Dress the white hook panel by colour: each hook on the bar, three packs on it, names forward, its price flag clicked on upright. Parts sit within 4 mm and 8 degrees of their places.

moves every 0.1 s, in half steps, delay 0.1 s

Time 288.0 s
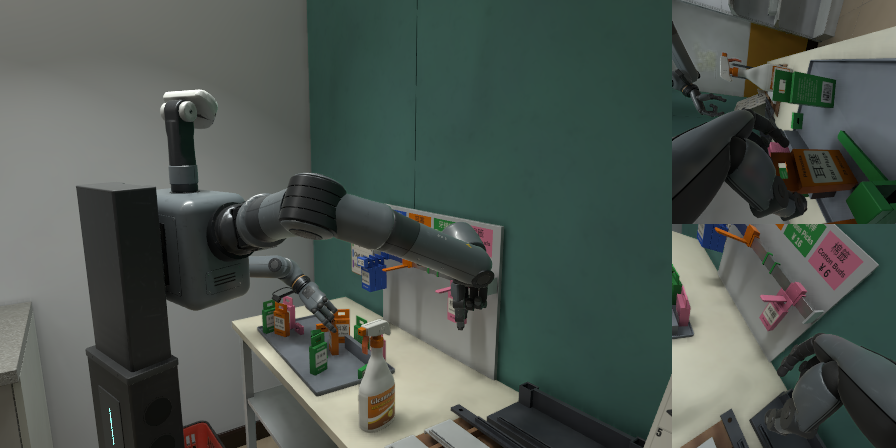C511 R566600498499600500551500586027t517516623i526577625m506544574r487540566e487525431 L490641592564576511471511595038t517491623i527417625m506456575r487460566e367597617

L500508500t500490500i499512500
Lt500504500i500501500
Lt502500500i500503500m500500499
Lt502494500i500506499m500500497r500500497
Lt501491499i499510498
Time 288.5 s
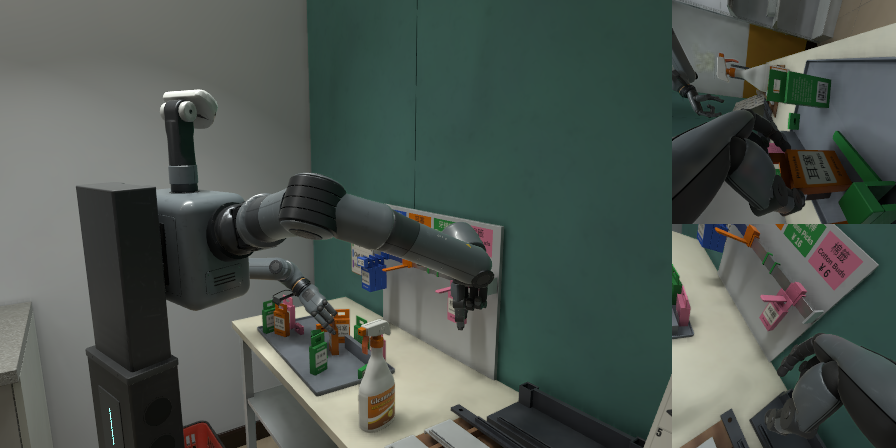C511 R566600498499600500551500586027t517516623i526577625m506544574r487540566e487525431 L490642592564576510472511595032t517488624i526424625m506456573r487460565e367597616

Lm500500497r500500497
Lt501489499i499512498m500500497r500500497
L500488500m500500497r500500497
L500472500m500500497r500500497
L502444501m500500497r500500497
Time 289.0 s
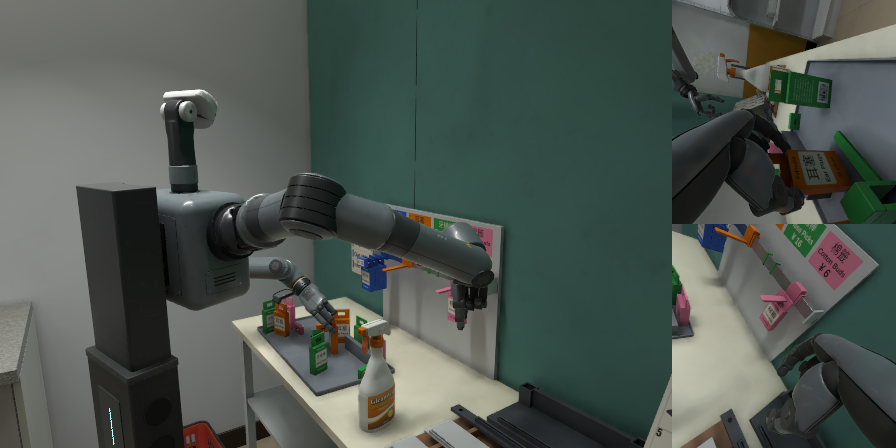C511 R566600498499600500551500586027t517516623i526577625m506544574r487540566e487525431 L490639592564576510472511595031t516488623i526425625m506456569r487460560e367596617

L506424501500498500500
L522414499500492500500i499510498m500500497r500499498
L540416496500486500500
L567418494500478500500
L586424494500472500500i499510499m500499498r500499499
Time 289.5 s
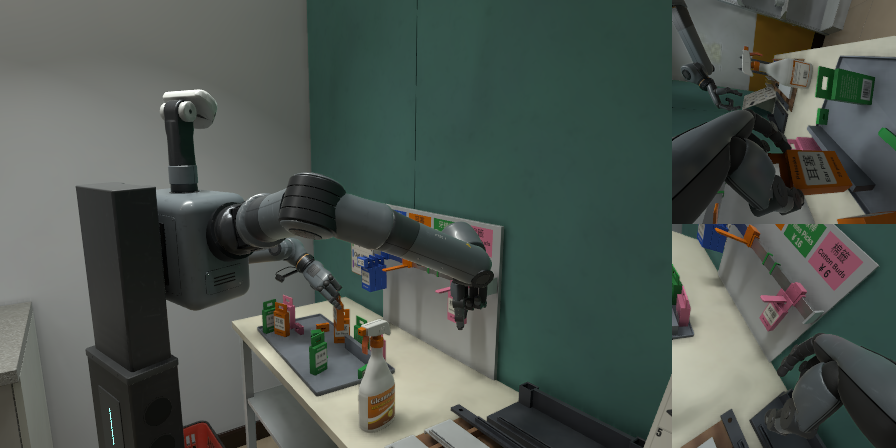C511 R566600498500600500551500586027t517516623i526577625m506544574r487540566e488525431 L498618592562576517462511592031t516488623i526425625m506456565r487459558e375593620

L595430495500470500500
L594436499500470500500
L586452505501476498500
L573470514501486498500
L552486518
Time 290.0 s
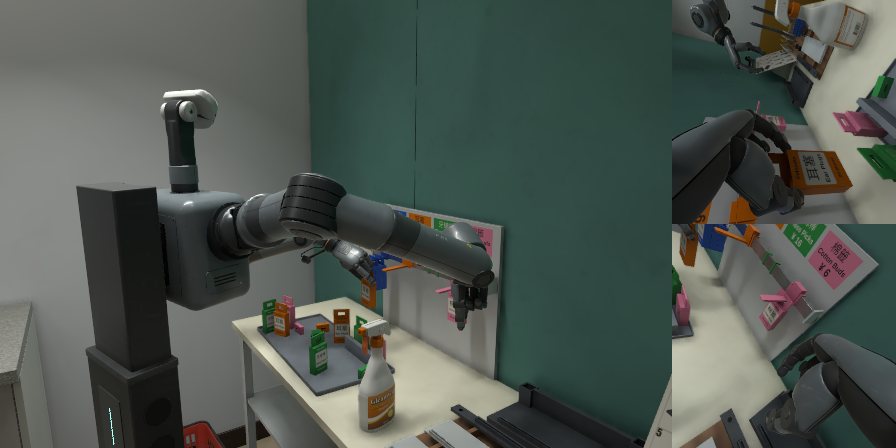C511 R567600498499600500551500586027t517516623i526577625m506544574r487540566e487525431 L521603593557577530442511581031t516487623i526425625m506455563r487458557e398590615

L533496518499498497500
L516500512
hold
L500500500
hold
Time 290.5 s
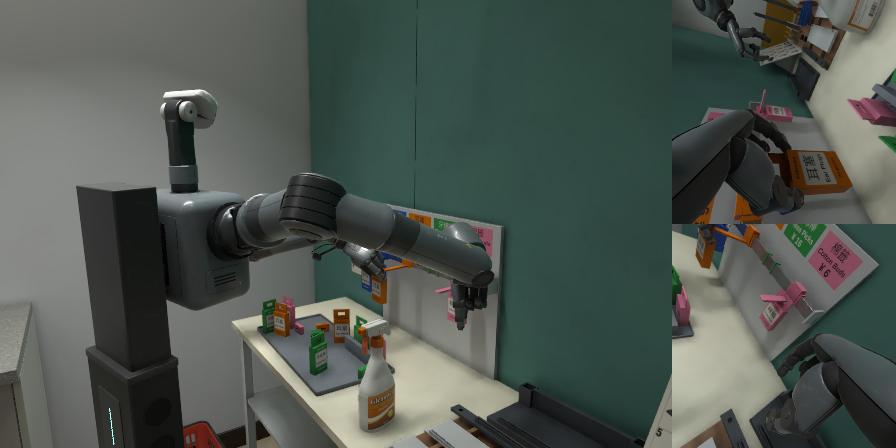C511 R566600498499600500551500586027t517516623i526577625m506544574r487540566e487525431 L526602595558576530442512581031t516487623i526425625m506455563r487458557e402589615

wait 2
L502500501
L503500502500498500500
L507498504
L515498507497498501500
L525498513
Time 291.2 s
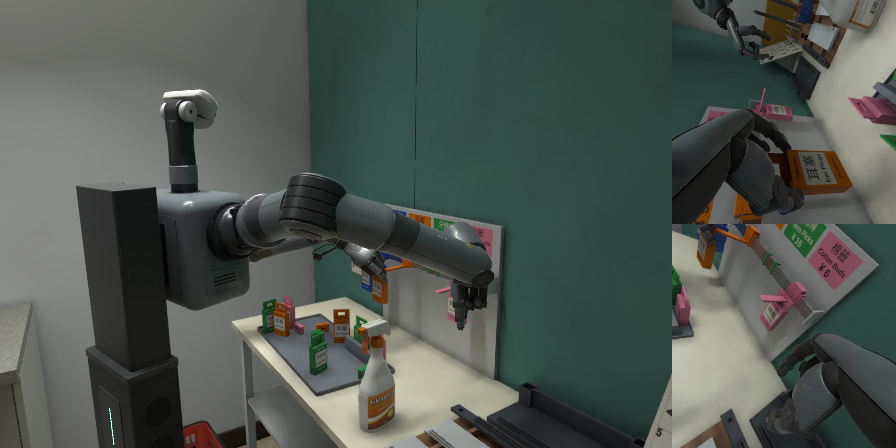C511 R566600498499600500551500586027t517516623i526577625m506544574r487540566e488525431 L527602596557576531441512580031t516487623i526425625m506455563r487458557e403588614

L532498517
L537500520
L539498524
L538498523
L538498523
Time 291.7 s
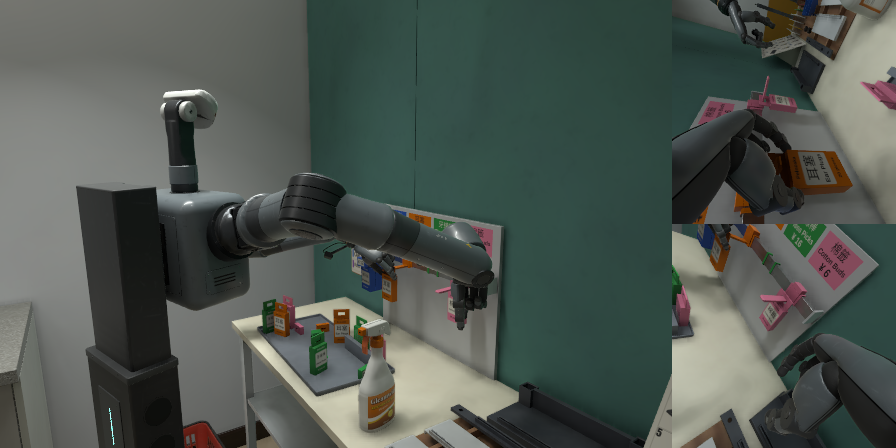C511 R566600498499600500551500586027t517516623i526577625m506544574r487540566e487525431 L537602602557577530441513580031t516487623i526425625m506455563r487458557e411583613

L537500520
L533500518
L522502514e518476502
L511502509501498498500e506480509
hold
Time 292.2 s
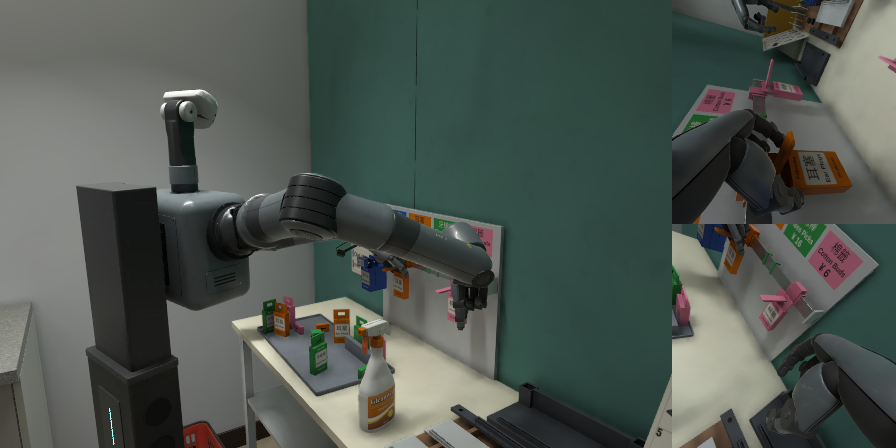C511 R567600498499600500551500586027t517516623i526577625m506544574r487540566e487525431 L545603606557576530441513580031t516487623i526425625m506455563r487458557e417576612

hold
L498500499
hold
R498500503 Lt501492500i499508499r500499500
R489504514499494497500 Lt501497500i500503500r500499500
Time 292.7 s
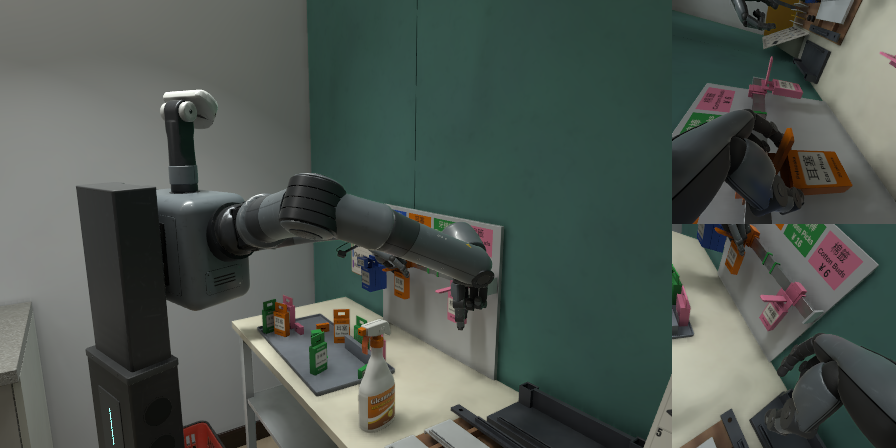C511 R566600498499600500551500586027t517516623i526577625m506544574r487540566e487525431 L545603606557576531440513579031t516488623i526425625m506455563r487458557e417576612

R475510529499482495500e501508498 Lt500501500i500499500r500501500
R453518553498466492500e504512498 Lt500501500i500499500r500501500
R434526574497454489500e511512502 Lt500502500i500498500
R424530587498446487500 Lt500502500i500498500
R420532592501442487500 Lt501505500i501493500m500501502r500500502
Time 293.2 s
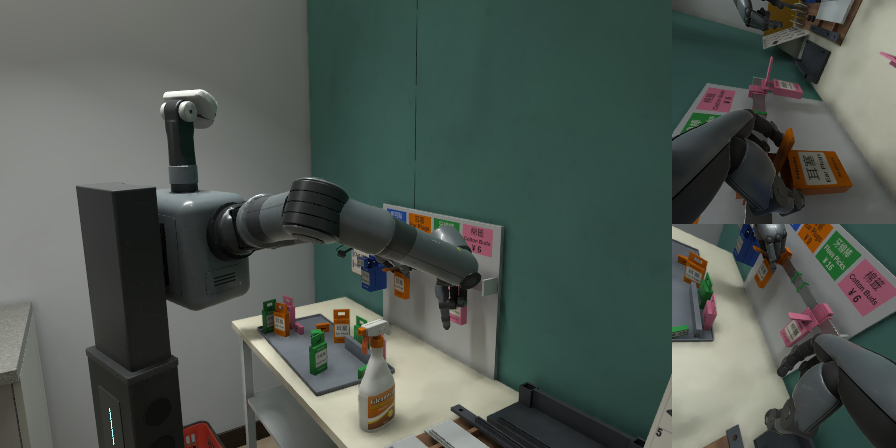C511 R555604511507600499525499597027t517516623i526577625m506544574r487540566e490527432 L545603606557576531440513579035t516490624i526422625m506455563r487458557e417576612

R419530594503442488500 L490498496t501506500i501491500m500501505r500501505
R419532591504442486500 L481496489t501503500m500500506r500501505
R417532590506442487500e552488541 L465494481m500500506r500501506
R417532590507442488500e559486553 L448492473m500500506r500501505
R417532590509442489500 L439490470m500501505
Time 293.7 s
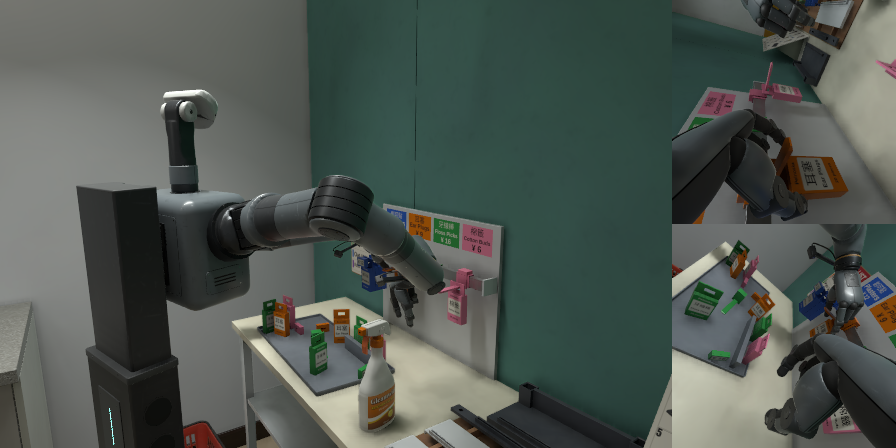C511 R534613536517598510471496596027t517516623i526577625m506544574r487540566e504525443 L540602603557576531440513579044t517495624i527413625m506456571r487460564e411580615

R420530592509442489500 L436492470499498502500r500500502
R421532590511442490500 L431494483498494503500
R421534590512442491500 L425496504498490508500
R421532590514442492500 L417500532495482511500
R421530590513442494500 L411502553493476512500
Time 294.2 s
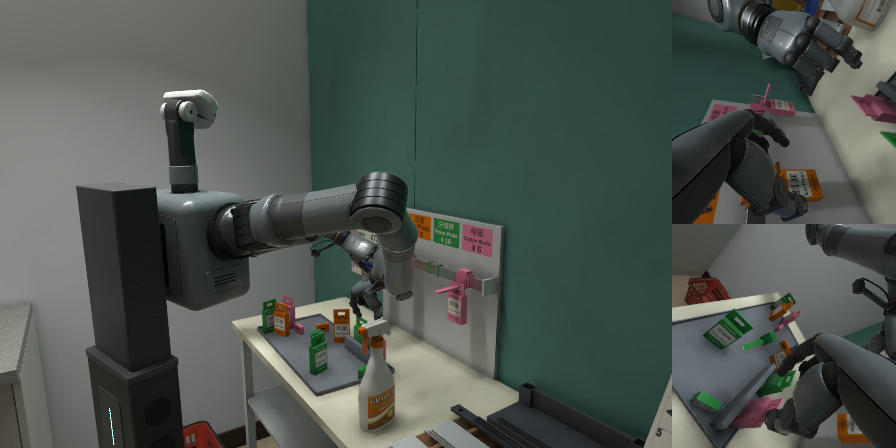C511 R512622561516595529425493566027t517516623i526577625m506544574r487540566e520530465 L521600599553578533435512575043t517494624i527413625m506457575r487460566e396587620

R424532590515442495500 L407506565490472513500
R424532590514442497500 L405506571490470513500
R424532590514444499500 L406508574489470514500
R426532591514444499500 L405508575489470514500
R426534591516444500500 L405508575489470514500
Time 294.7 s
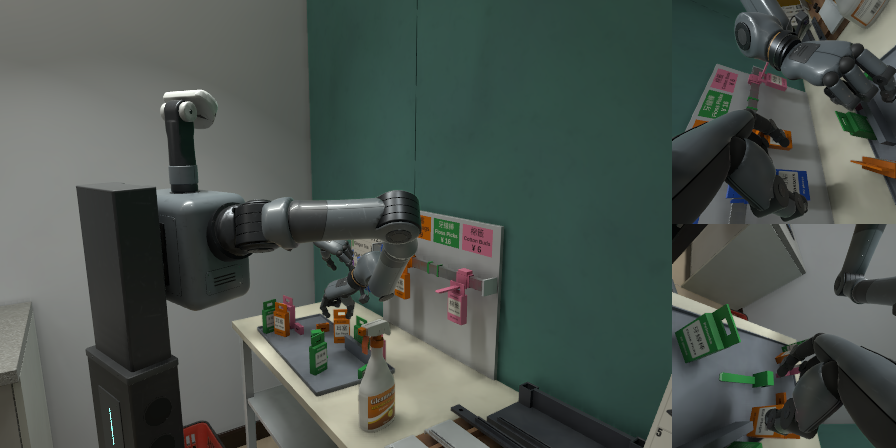C511 R491630586498589545402490517027t517516623i526577625m506544574r487540566e528544495 L495602617535586537417510555043t517494624i527413625m506457575r487460566e373589623

R430534584515446502500 L403508574487468513500
R452544555508464502500 L403508574487468511500e420494496
R476548528504484500500 L403506574487470511500e423492493
R493532507503494499500 L404506573487470511500
L406506574487470511500
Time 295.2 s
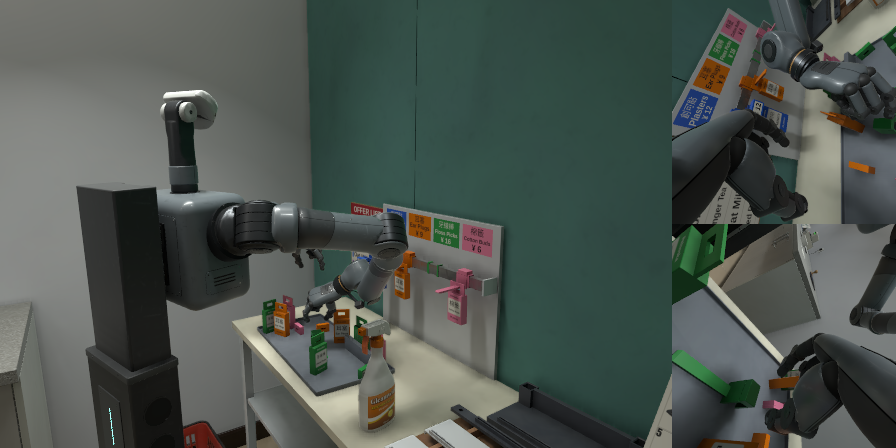C511 R478642602481585549402488482027t517516623i526577625m506544574r487540566e524557514 L468604637516593533404506529043t517494624i527413625m506457575r487460566e352586622

R501500498 L405506575486470508500
R500500500 L405508575486470508500
L407508572486470508500
L416506564487474506500
L439504547491480504500
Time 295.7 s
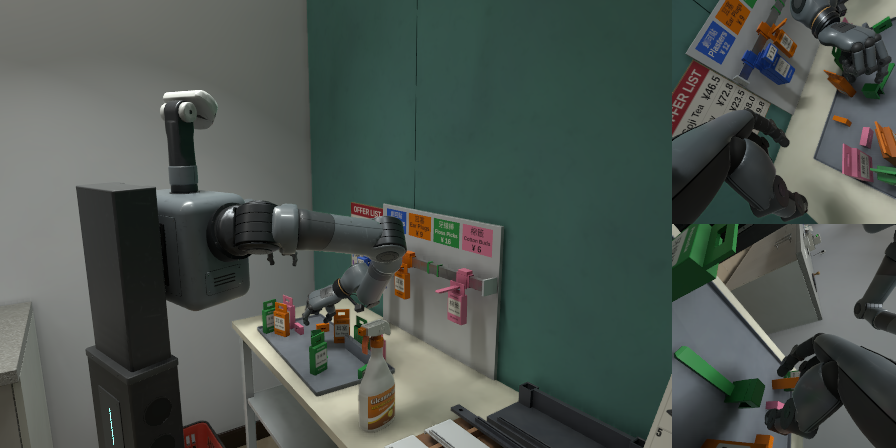C511 R478642602481585549402489482027t517516623i526577625m506544574r487540566e524557514 L442606655502597523400501501043t517494624i527413625m506457575r487460566e334580618

L461502530495488501500
L482500515497494501500
hold
hold
hold
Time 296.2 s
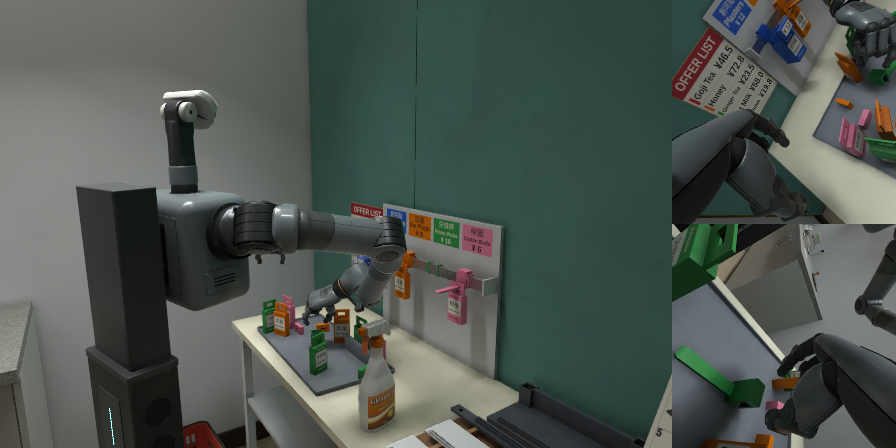C511 R478642602481585549402489482027t517516623i526577625m506544574r487540566e524557514 L434606661499598519400501493043t517494624i527413625m506457575r487460566e332579616

R500508500 L500500500
R500516500499500502500
R498528499
R498536499t500503500i500498500
R500534500t500509500i499493500e493514507
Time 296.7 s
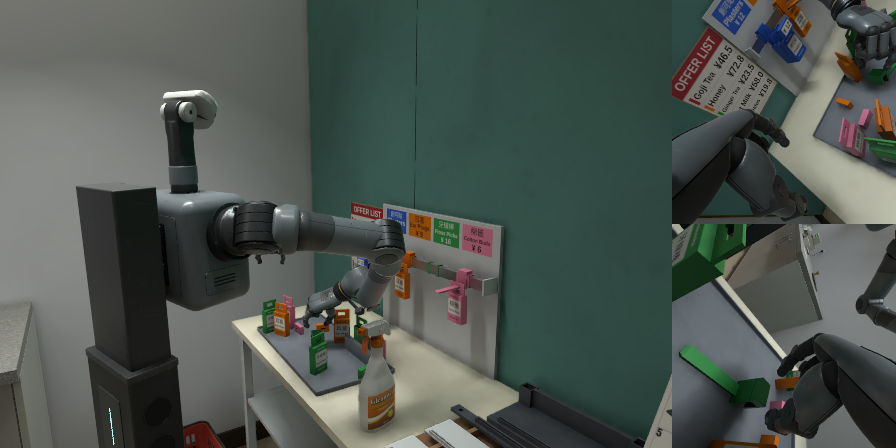C511 R478646602480585549402488482027t517516623i526577625m506544574r487540566e523561515 L434606661499598519400500493043t517494624i527413625m506457575r487460566e332579617

R500522500t500512500i499489500
R500510500t500511500i499489500
Rt501500500i500498500
Rt502503499i500497499m500500499
Rt502508498i499493498m500500497r500500497
